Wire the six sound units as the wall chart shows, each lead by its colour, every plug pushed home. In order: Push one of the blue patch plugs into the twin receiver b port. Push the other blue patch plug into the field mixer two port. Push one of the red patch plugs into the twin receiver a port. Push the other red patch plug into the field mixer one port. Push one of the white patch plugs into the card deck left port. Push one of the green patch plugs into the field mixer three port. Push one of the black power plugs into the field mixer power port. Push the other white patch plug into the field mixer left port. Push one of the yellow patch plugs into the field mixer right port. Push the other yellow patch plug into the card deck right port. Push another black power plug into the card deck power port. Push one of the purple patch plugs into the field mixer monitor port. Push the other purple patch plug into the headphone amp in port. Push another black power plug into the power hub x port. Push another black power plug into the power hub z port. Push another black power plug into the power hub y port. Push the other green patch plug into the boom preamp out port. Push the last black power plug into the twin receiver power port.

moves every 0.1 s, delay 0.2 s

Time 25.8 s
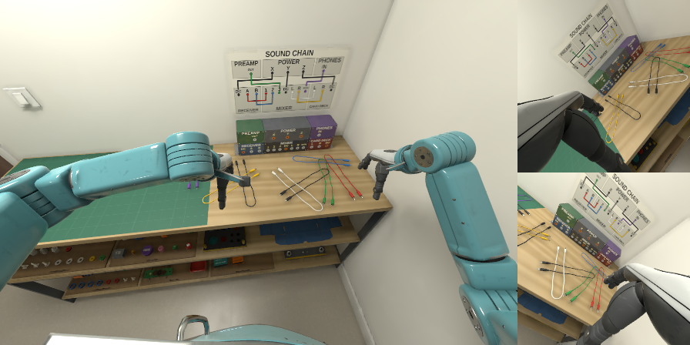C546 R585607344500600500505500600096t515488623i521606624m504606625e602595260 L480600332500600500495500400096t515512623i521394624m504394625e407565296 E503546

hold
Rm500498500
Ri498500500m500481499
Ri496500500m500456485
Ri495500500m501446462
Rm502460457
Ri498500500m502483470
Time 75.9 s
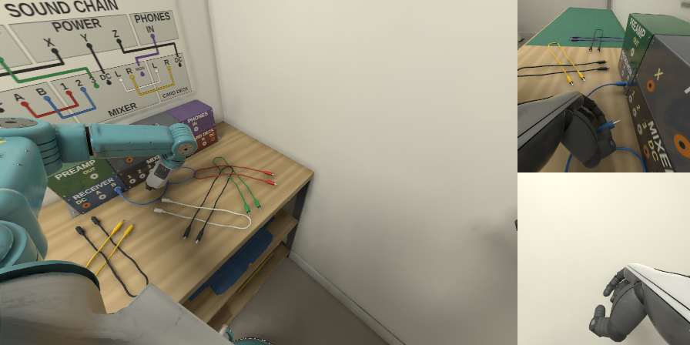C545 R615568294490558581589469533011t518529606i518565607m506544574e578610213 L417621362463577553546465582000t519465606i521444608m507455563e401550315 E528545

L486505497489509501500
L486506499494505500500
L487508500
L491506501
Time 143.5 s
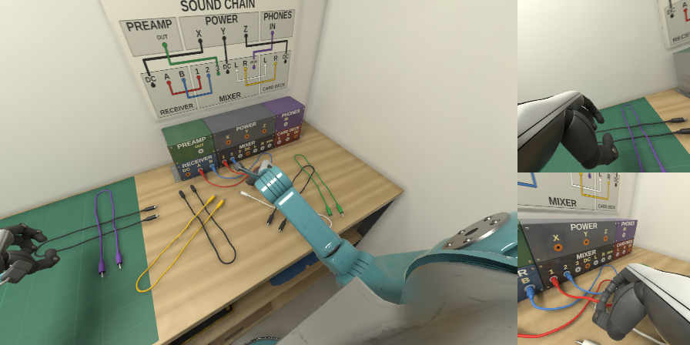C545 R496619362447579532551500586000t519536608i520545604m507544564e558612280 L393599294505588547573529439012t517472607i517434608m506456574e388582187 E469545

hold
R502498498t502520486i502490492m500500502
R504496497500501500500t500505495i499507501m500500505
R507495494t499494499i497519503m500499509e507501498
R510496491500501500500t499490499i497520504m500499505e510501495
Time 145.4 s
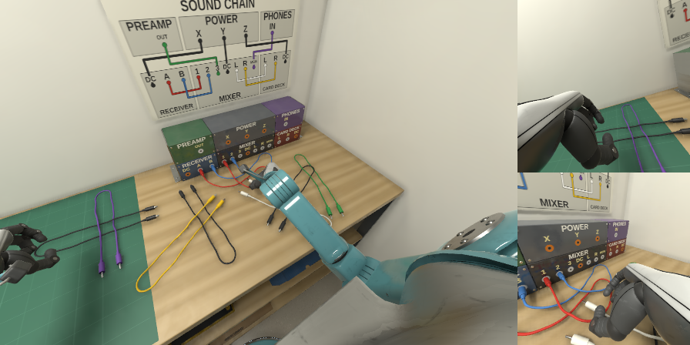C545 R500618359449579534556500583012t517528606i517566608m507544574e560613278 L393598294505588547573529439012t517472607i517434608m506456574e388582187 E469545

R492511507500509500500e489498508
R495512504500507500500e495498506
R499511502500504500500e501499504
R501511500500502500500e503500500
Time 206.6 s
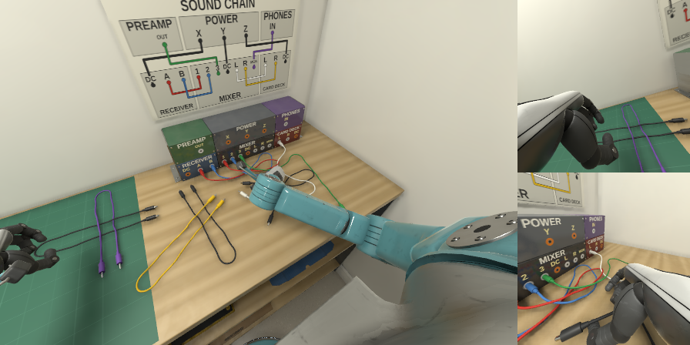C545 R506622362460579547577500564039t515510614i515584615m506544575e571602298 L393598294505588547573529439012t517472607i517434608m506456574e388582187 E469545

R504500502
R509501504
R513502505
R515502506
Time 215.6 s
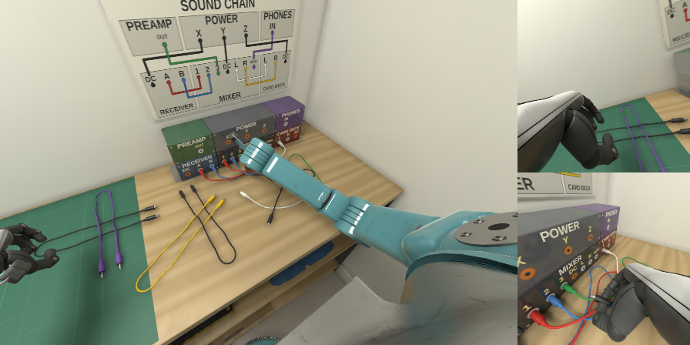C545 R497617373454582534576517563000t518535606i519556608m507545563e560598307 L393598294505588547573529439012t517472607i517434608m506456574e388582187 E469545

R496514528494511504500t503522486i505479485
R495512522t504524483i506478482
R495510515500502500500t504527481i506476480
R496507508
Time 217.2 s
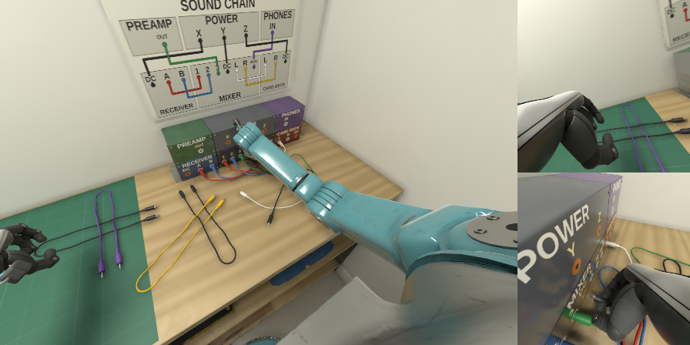C545 R495625391454582533586532540001t518535606i519556607m507546562e544592313 L393598294505588547573529439012t517472607i517434608m506456574e388582187 E469545

R498500503
R498500503
R498500502
R498500502
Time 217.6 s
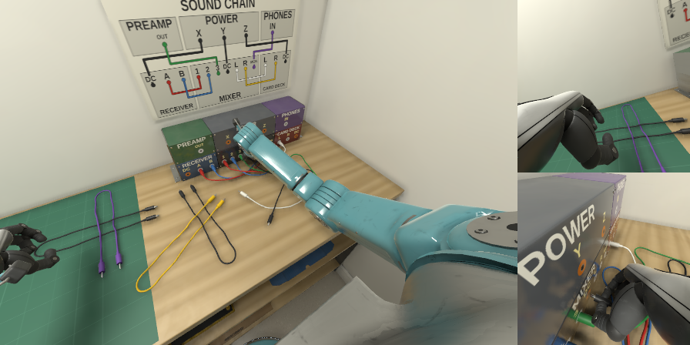C545 R494626393453582533585533540001t518535606i519556607m507546562e544591313 L393598294505588547573529439012t517472607i517434608m506456574e388582187 E469545

R498499502
R499499502t501515492i503485491m500499501
R499498502t502518489i504483488
R499498502t503521487i505481486
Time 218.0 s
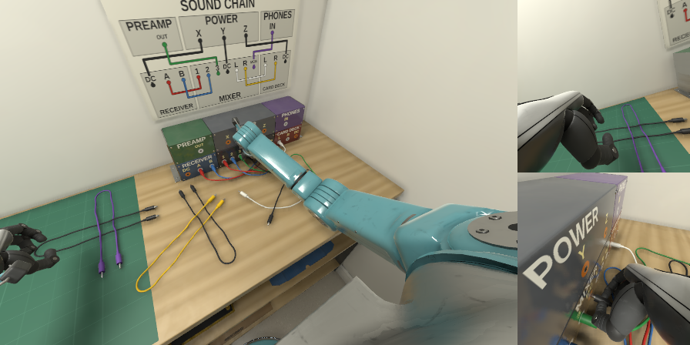C545 R493625393453582533585533540001t518535606i519556607m507546562e543591314 L393598294505588547573529439012t517472607i517434608m506456574e388582187 E469545

R499498502t503523485i505479484
Rt504525482i506477481
Rt504526481i506476480
hold
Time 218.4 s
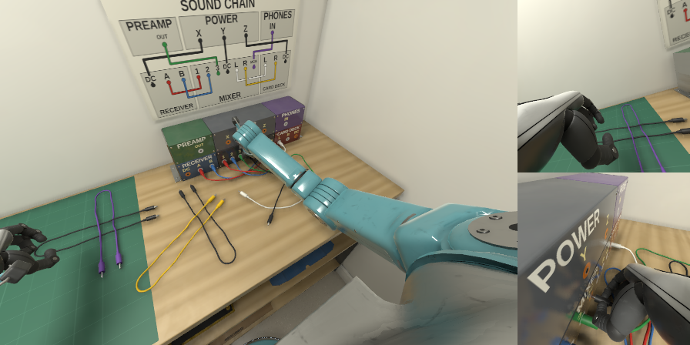C545 R494625394453582533585533540000t517535606i519556607m507545563e543590314 L393598294505588547573529439012t517472607i517434608m506456574e388582187 E469545

hold
R499498502
R498497502500501500500
R498497503
R497497504500501500500
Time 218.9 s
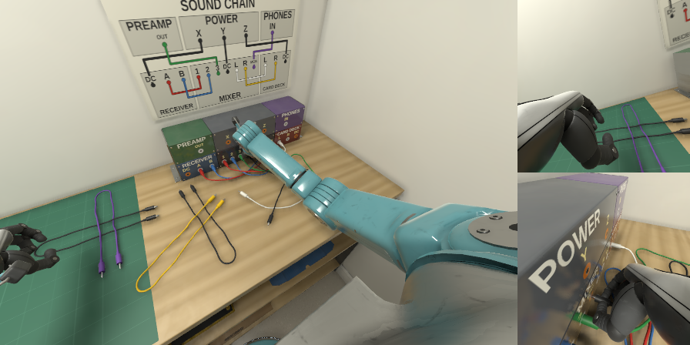C545 R493625394453582533586533540000t517536606i519556607m507545563e542590314 L393598294505588547573529439012t517472607i517434608m506456574e388582187 E469545

R496497505500501500500
R495497506500501501500
R495497506
R495497507
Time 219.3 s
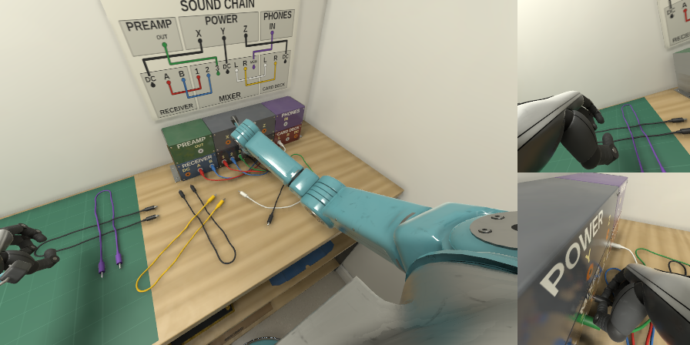C545 R493625395454582533586533538000t517536605i519556607m507545563e541589315 L393598294505588547573529439012t517472607i517434608m506456574e388582187 E469545

R494497508501500500500
R494496508
hold
hold
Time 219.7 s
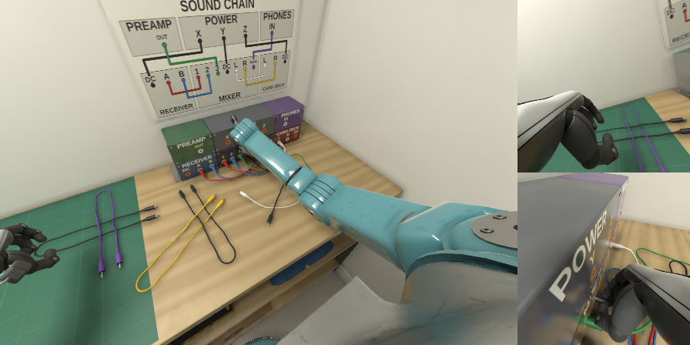C545 R492625396454583533587533537000t515537605i519556607m507545563e539588316 L393598294505588547573529439012t517472607i517434608m506456574e388582187 E469545

R498498502
R499498499
R500498499
hold
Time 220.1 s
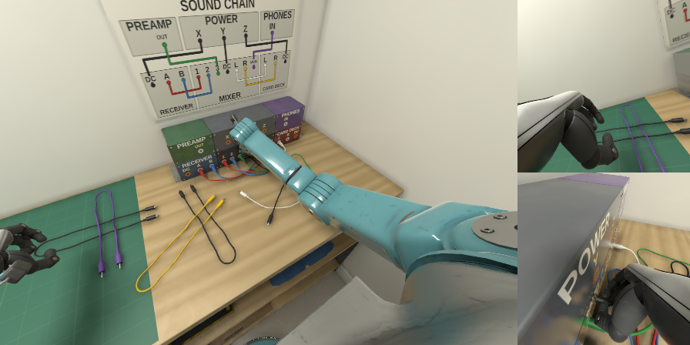C545 R492625396454582534587533538000t515536605i519556607m507545563e539588315 L393598294505588547573529439012t517472607i517434608m506456574e388582187 E469545

hold
R499499500t503514491i503486491
Rt500501500i500499500
R499497500500500501500t500499500i500501500
R500493500i500499500e504497503
R500486500t500499499i500499499
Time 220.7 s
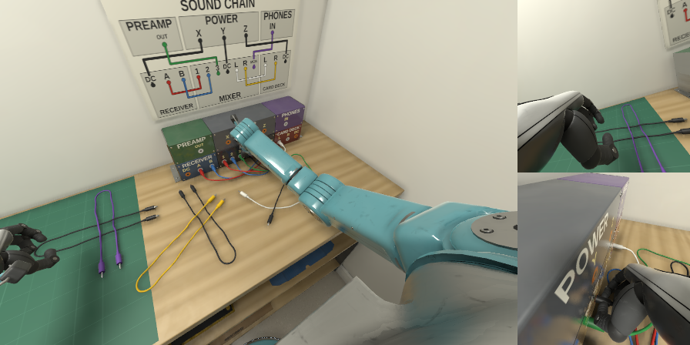C545 R492624396454582534587533538000t516536606i518557608m507545563e540588315 L393598294505588547573529439012t517472607i517434608m506456574e388582187 E469545

R500480500t500498500i500500499
R499476499t500493500i499506498m500499503
R501476499t501494501m500499507
R504483494i499506500m500498507
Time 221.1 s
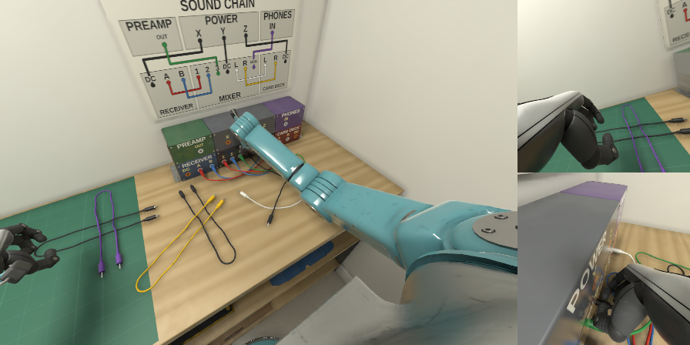C545 R492619396453582534586534538002t515534605i518558608m507545563e541587317 L393598294505588547573529439012t517472607i517434608m506456574e388582187 E469545

R506492486501499499500t502499501m500500506
R508498476502496498500m500500505
R508498468504494497500
R507499459506491495500e528520485
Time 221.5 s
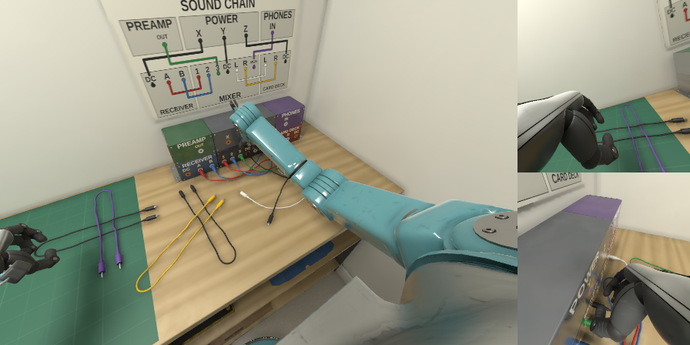C545 R493612394453582534586534538011t516528606i518565607m507543570e543587317 L393598294505588547573529439012t517472607i517434608m506456574e388582187 E469545

R506500452508488494500e532519483
R503501449509486493500e531518481
R501502449510486494500e528515481
R499506450510486494500e527513481
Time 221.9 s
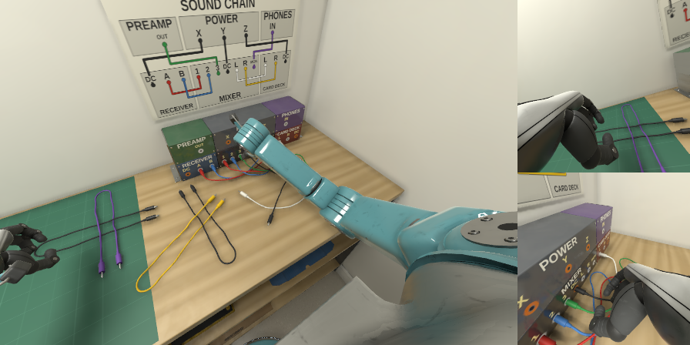C545 R496611379454582535583525550011t517528607i517566607m507543574e554595310 L393598294505588547573529439012t517472607i517434608m506456574e388582187 E469545

R498508453510486495500e525510481
R498510460509488496500e521508483
R498512469507491498500e516506487
R498513481503495499500e510504490
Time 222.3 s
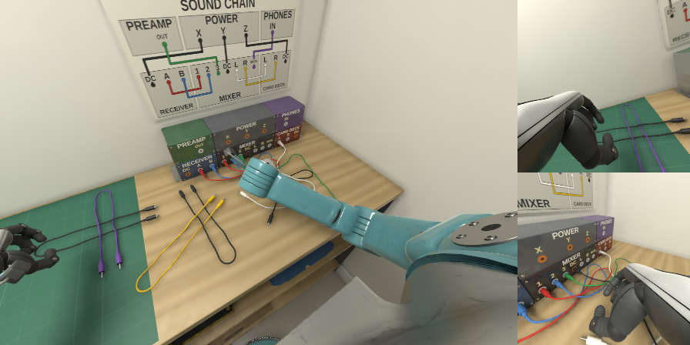C545 R497612355454580538571507571011t517528607i517566607m507543574e566601302 L393598294505588547573529439012t517472607i517434608m506456574e388582187 E469545

R499511490
R499507496500500500500
R499504499
hold
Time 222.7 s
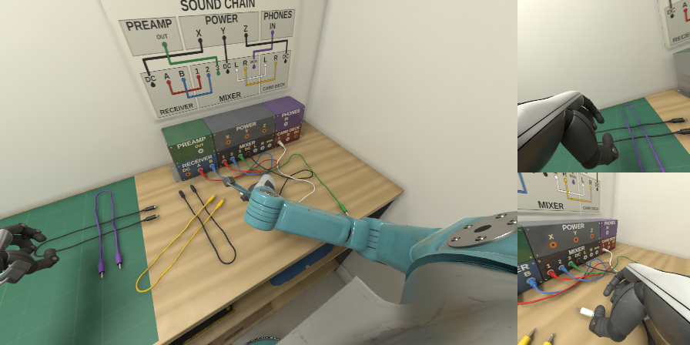C545 R496617346452579540564500576011t517528607i517566607m507543574e571603297 L393598294505588547573529439012t517472607i517434608m506456574e388582187 E469545

hold
hold
R495501504
R489502508
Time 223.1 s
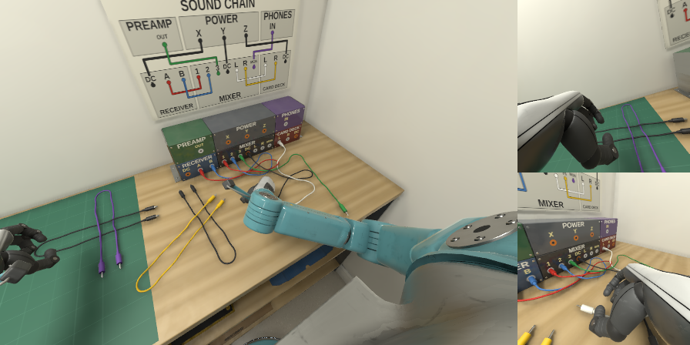C545 R496618345452578540565500576011t517528607i517566607m507543574e571603297 L393598294505588547573529439012t517472607i517434608m506456574e388582187 E469545

R486507510500499499500
R485512510
R490514507
R496513503
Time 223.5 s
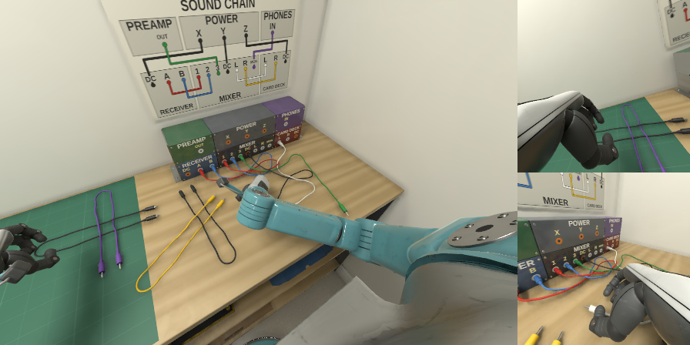C545 R492620348453579539564500577011t517528607i517566607m507543574e567604297 L393598294505588547573529439012t517472607i517434608m506456574e388582187 E469545

R500513500
R501512499e504500499
R502510499
R501507500
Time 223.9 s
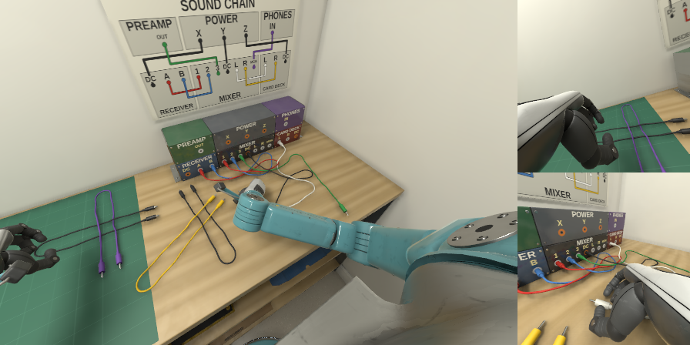C545 R489626350453579539564500577011t517528607i517566607m507543574e565605296 L393598294505588547573529439012t517472607i517434608m506456574e388582187 E469545

R501505500
R500504500m499500501
R500503500
hold
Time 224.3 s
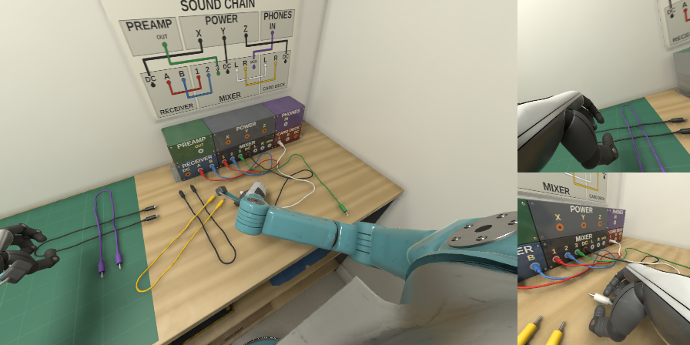C545 R490629349453579539564500577011t518528607i517566607m507543573e566605296 L393598294505588547573529439012t517472607i517434608m506456574e388582187 E469545

Rt499503500i500498501
Rt500505500i501496501
Ri501495500
Ri501495500
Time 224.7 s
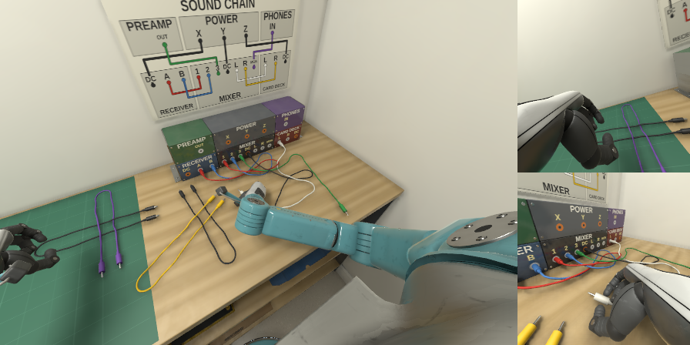C545 R490629350453579540564500577010t518530606i518565608m506543574e566605296 L393598294505588547573529439012t517472607i517434608m506456574e388582187 E469545

Ri500495500
Rt499501500i500495500
Rt499502500i499500500
Rt499503500
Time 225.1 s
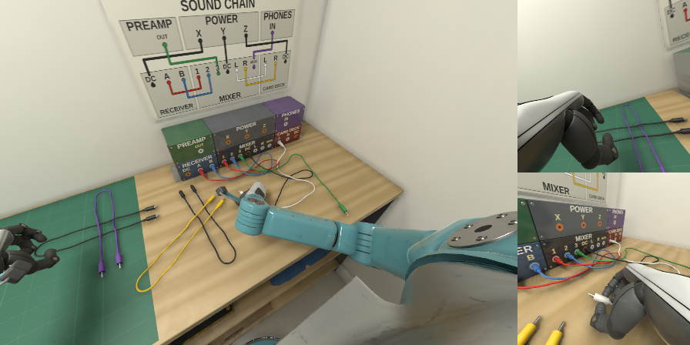C545 R490629350453579540564500577003t518533606i519560608m506543574e566605296 L393598294505588547573529439012t517472607i517434608m506456574e388582187 E469545

Rt500504497i501494497m500501500
Rt502514491i504483490m500500498
Rt503523484i506476483m501500497
Rt504525482i506476481m500500497
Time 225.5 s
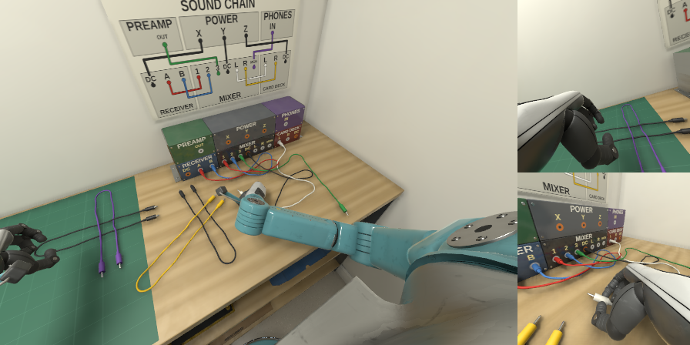C545 R490629350453579540564500577000t518535606i518558607m506543573e566605296 L393598294505588547573529439012t517472607i517434608m506456574e388582187 E469545

Rt504526482i506476482m500500497
R500498499t503526482m500500497
R500494499m500500497
R500489500t503524483i506477483m500500497
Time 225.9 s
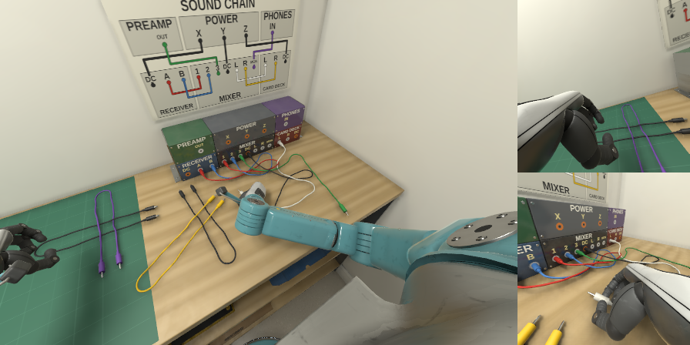C545 R490629350453579539564500577000t519537605i519556606m506543569e566605296 L393598294505588547573529439012t517472607i517434608m506456574e388582187 E469545

R500486500t503521486i505479486m500500497
R499483500t502517489i504482489m500500497
R499483501t501513492i503485492m500500497
R500489501t501511494i502487493m500501497
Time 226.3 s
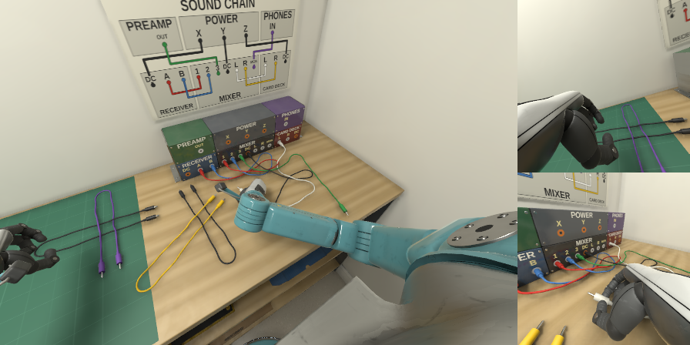C545 R490625349453579539564500577000t518537605i519557607m506543566e566604297 L393598294505588547573529439012t517472607i517434608m506456574e388582187 E469545

hold
hold
hold
hold
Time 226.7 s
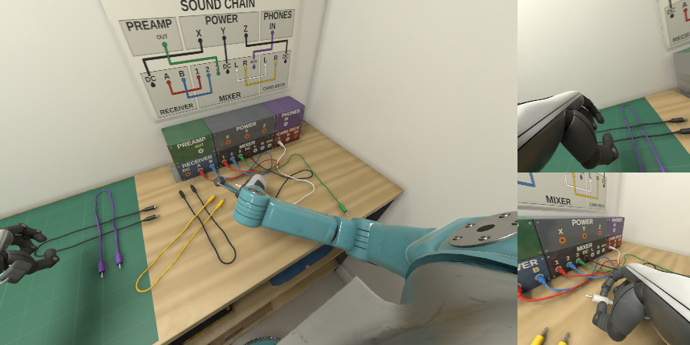C545 R490621349453579539564500577000t517536606i522556608m506544562e565604298 L393598294505588547573529439012t517472607i517434608m506456574e388582187 E469545

hold
R502496503499501500500t504513493m500501501
R504491507497503500500
R508490514495507501500e495495509
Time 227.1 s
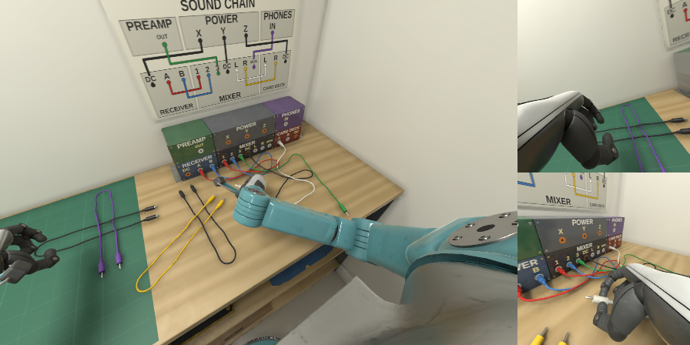C545 R490621350453579539564500577000t517536606i523556608m506544562e565604298 L393598294505588547573529439012t517472607i517434608m506456574e388582187 E469545

R512492521493510502500e494494511
R516495531491513503500e492493511
R518498537489516504500e489493512
R519501541489516505500t504514491i498487491e488491513
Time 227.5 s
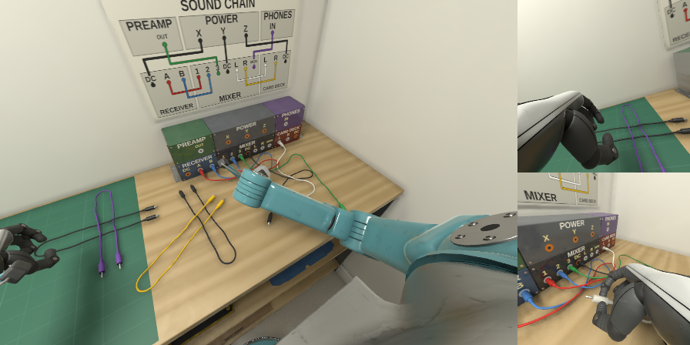C545 R494617357455581538572508569000t517536606i523556608m506545563e563602301 L393598294505588547573529439012t517472607i517434608m506456574e388582187 E469545

R518504543490516505500t504517489i499484489e488490514
R516507546491515506500t505520487i501482487
R513511546492514506500t505522485i503480485
R507514540494510504500t504525483i505478484
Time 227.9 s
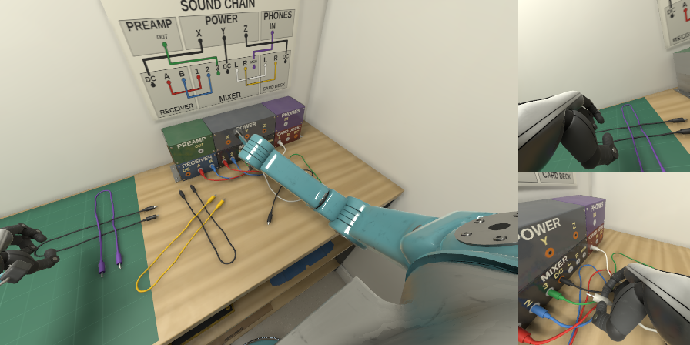C545 R502618375458584535585523547000t518536606i520556607m506545563e558598307 L393598294505588547573529439012t517472607i517434608m506456574e388582187 E469545

R502514532497506503500t503526481i506477482
R499512522499503501500i506476481
R497509514
R497506508
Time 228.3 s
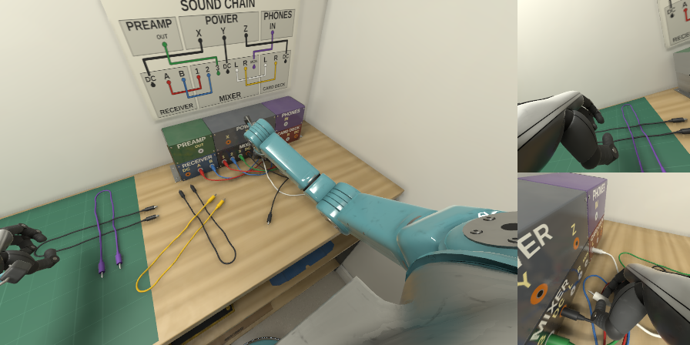C545 R505624391457584533589533533000t521536605i519556607m506545563e551593313 L393598294505588547573529439012t517472607i517434608m506456574e388582187 E469545

R498503504t501524484i506477483m500500499
R499502502501500500500t500521487i505479486m500501498
R499501501t500517490i504482489m500501497
Rt500514493i503485492m500500499
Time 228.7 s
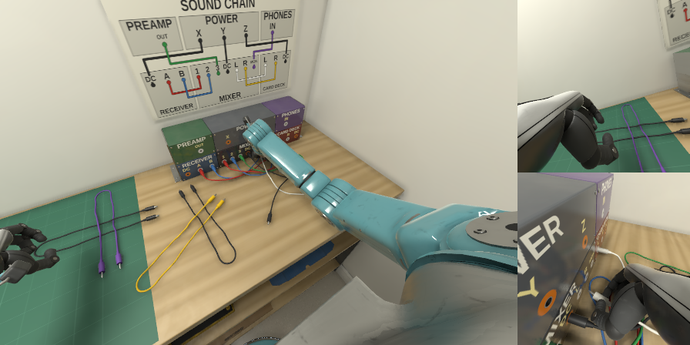C545 R504626394457584534589532533000t520537605i519556607m506545562e548591314 L393598294505588547573529439012t517472607i517434608m506456574e388582187 E469545

hold
hold
R500500499499497500500
R499499499499494500500m500500502
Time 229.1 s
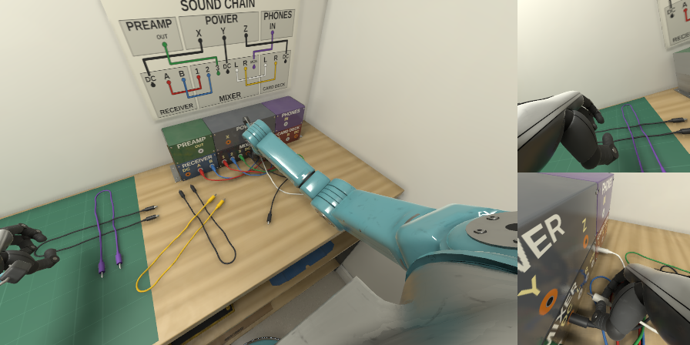C545 R504626394457584534589532533000t519536606i518556609m506546561e547591314 L393598294505588547573529439012t517472607i517434608m506456574e388582187 E469545

R499499499499493500500
R499499500498493500500
R498499501498495500500
R499499501499496500500
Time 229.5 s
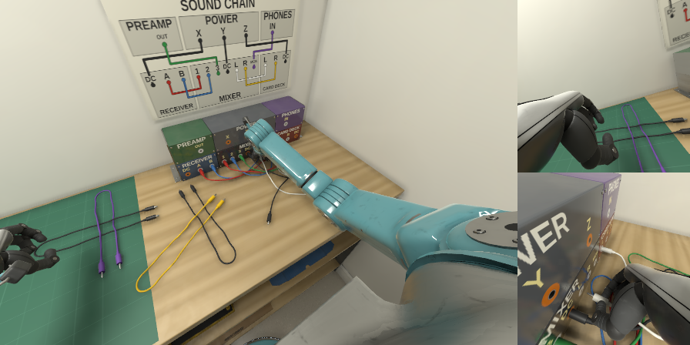C545 R503626393455584529586532539000t519536606i519556609m506546562e549591314 L393598294505588547573529439012t517472607i517434608m506456574e388582187 E469545

R499500501
R500500501500499500500
hold
hold
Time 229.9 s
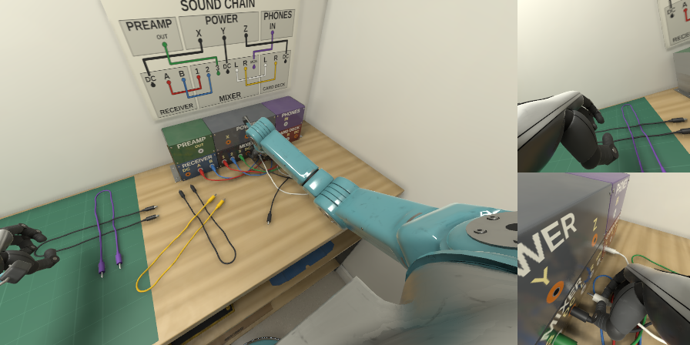C545 R502626394454585525584533543000t519536606i519556609m506546563e549590315 L393598294505588547573529439012t517472607i517434608m506456574e388582187 E469545

hold
R500499501
R500498503
R500498503
R499499503
R499499503
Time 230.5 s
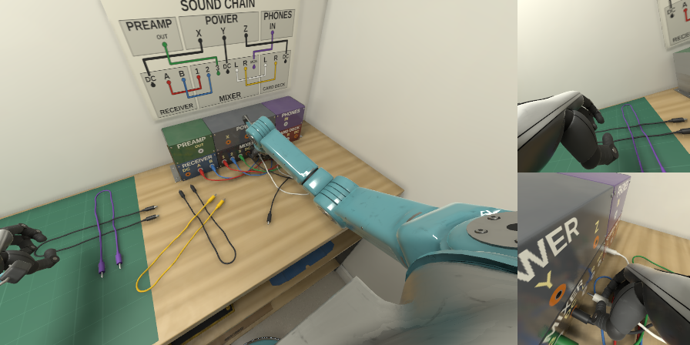C545 R502625394454585525584533543000t519536606i519556609m506546563e549590315 L393598294505588547573529439012t517472607i517434608m506456574e388582187 E469545

R499499502
R499500502
R498500502
R498500503
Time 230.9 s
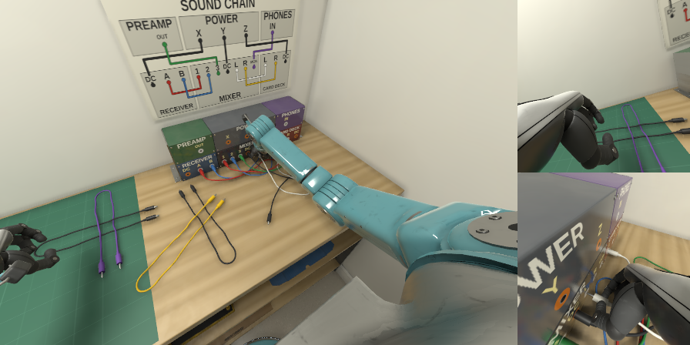C545 R502625396453585525584533544000t519536606i519556609m506546563e548589316 L393598294505588547573529439012t517472607i517434608m506456574e388582187 E469545

hold
R499500502
Rt502517490i504483489
Rt502520487i504480486
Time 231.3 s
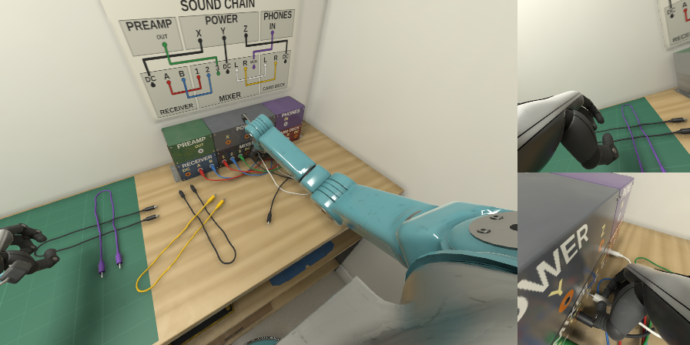C545 R502625396454585525584533543000t518536606i519556609m506546563e547588316 L393598294505588547573529439012t517472607i517434608m506456574e388582187 E469545

Rt503523485i505478483
R500500501t503525483i506476481
Rt504527480i506474479
Rt504528479i506474478
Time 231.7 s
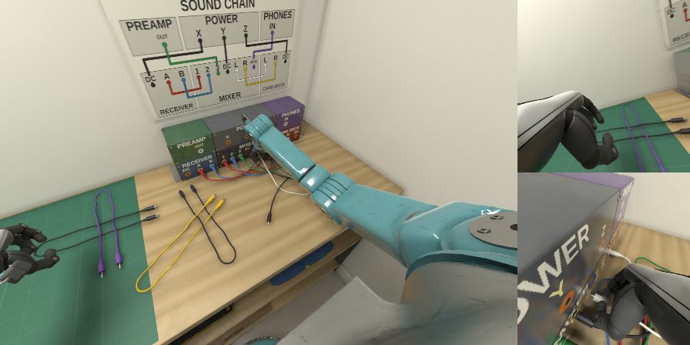C545 R502625397454585525584533543000t518536606i519556608m506546563e547588316 L393598294505588547573529439012t517472607i517434608m506456574e388582187 E469545

R499499501499502499500
R498497502499503499500
R498497503499503500500
R497499503500502500500
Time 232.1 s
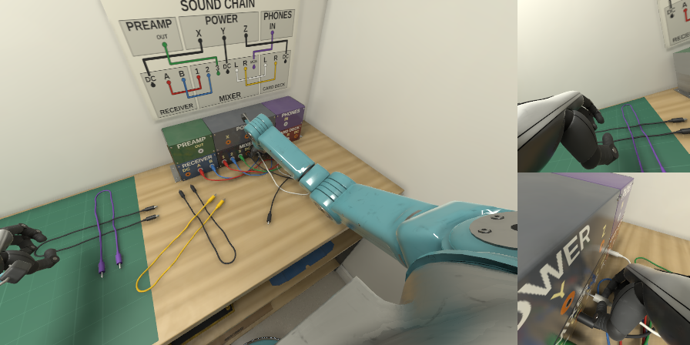C545 R502625397455585525585533542000t518536606i519556608m506546563e547588317 L393598294505588547573529439012t517472607i517434608m506456574e388582187 E469545

R496499504500502500500
R496498505500502500500
R496498505
R495498505
